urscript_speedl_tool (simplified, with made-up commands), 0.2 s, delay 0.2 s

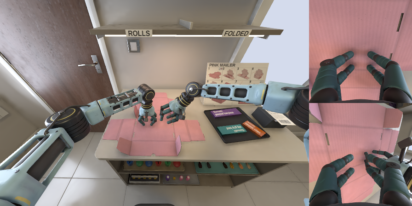R 59 436 373, -54 84 1, -84 -54 0, 30, tips 18 -23 131, 19 23 131, -19 23 131, -19 -23 131. L -42 509 405, 0 100 0, -100 0 0, 30, tips 19 23 131, 19 -23 131, -19 -23 131, -19 23 131. Base. Head 0 41. Camera 526, 0 66 75, 100 0 0

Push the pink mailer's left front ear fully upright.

right: speedl(in_tool([0.000, 0.000, 0.000, 0.00, 0.00, 0.00]), a=5)
right: rq_move(187)
right: set_thumb([0.000, 0.000, 0.000])
right: set_index([0.000, 0.000, 0.000])
right: set_middle([0.000, 0.000, 0.000])
right: set_ring([0.000, 0.000, 0.000])
left: speedl(in_tool([0.000, 0.000, 0.000, 0.00, 0.00, 0.00]), a=5)
left: rq_move(186)
left: set_thumb([0.000, 0.000, 0.000])
left: set_index([0.000, -0.003, 0.008])
left: set_middle([0.000, 0.000, 0.000])
left: set_ring([0.000, 0.007, 0.007])
set_base([0.000, 0.000, 0.00])
set_head([0.00, 0.00])
